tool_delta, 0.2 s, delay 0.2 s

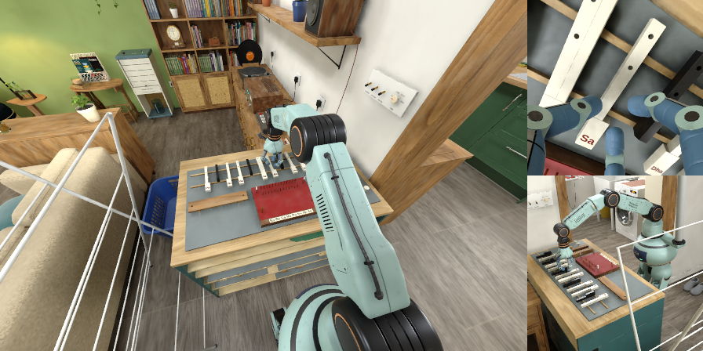R 47 628 642, 0 100 -1, 96 1 27, 28, tips 0 -22 147, 19 11 146, -19 11 146. Base. Head -14 49. Camera 687, 0 75 66, 100 0 0

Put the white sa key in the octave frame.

R504498525498501502501t500500500i500500500m500500500 B500500500
